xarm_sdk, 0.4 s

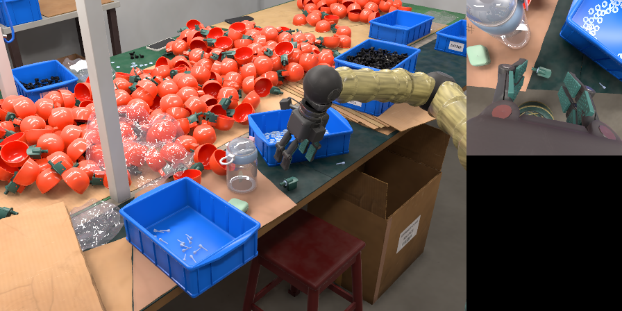R 448 -529 107, 20 -24 -95, -84 -55 -3, 70. Camera 600 573 783, 0 -85 -52, -100 1 -2
arm.set_servo_cartesian([448.4, -529.1, 107.5, -177.9, -18.1, -57.5])
arm.set_gripper_position(528)

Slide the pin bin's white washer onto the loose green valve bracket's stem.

finish()
